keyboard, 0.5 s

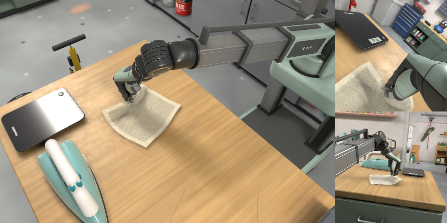R -127 658 585, 0 100 -1, -82 1 57, 1, tips 14 36 125, 20 52 126, 3 52 126, -13 47 122. Camera 1605, 0 78 62, 100 0 0

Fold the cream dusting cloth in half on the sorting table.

> d61 f4 s42 x1
